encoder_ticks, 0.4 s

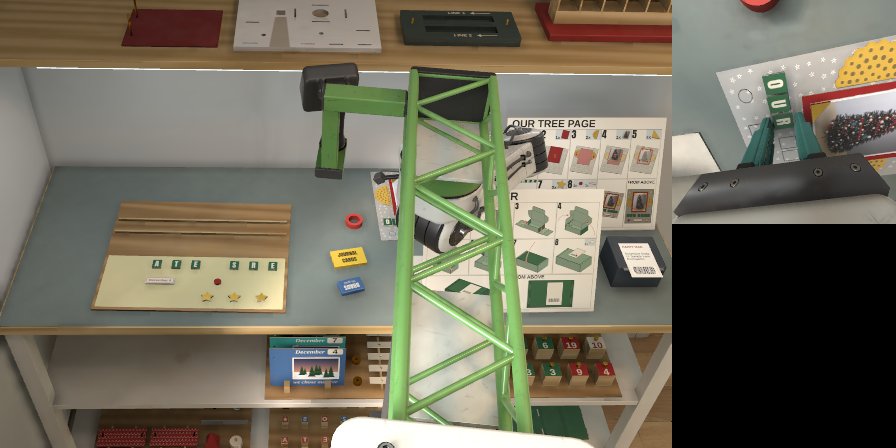R joints 38 80 -120 76 -94 59 -57, 824 14 816, 0 0 -100, 99 16 0, 31. Torso joints 496. Base. Camera -683 111 2225, 72 5 -69, 10 -99 3
2477,2956,685,2917,983,2719,1399,31,496,0,0,2048

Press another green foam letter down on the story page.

2480,2963,687,2927,984,2723,1403,12,496,0,0,2048
